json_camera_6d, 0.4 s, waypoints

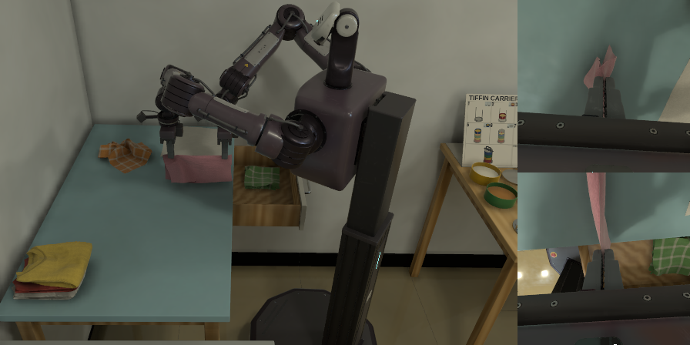R -117 -61 1627, -5 82 57, -3 -57 82, 2. L -301 -64 1617, -5 82 57, -3 -58 82, 2. Base. Camera 1868, 4 -82 -57
{"right": {"position": [-0.117, -0.061, 1.627], "rotation": [-0.998, -0.025, -0.050, -0.026, -0.574, 0.819], "gripper": 0.002}, "left": {"position": [-0.301, -0.064, 1.617], "rotation": [-0.999, -0.021, -0.050, -0.029, -0.575, 0.817], "gripper": 0.002}, "base": [0.000, 0.000, 0.000]}

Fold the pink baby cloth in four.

{"right": {"position": [-0.089, -0.060, 1.607], "rotation": [-0.999, -0.015, -0.048, -0.031, -0.571, 0.820], "gripper": 0.000}, "left": {"position": [-0.273, -0.061, 1.597], "rotation": [-0.999, -0.019, -0.048, -0.028, -0.571, 0.821], "gripper": 0.000}, "base": [0.000, 0.000, 0.000]}
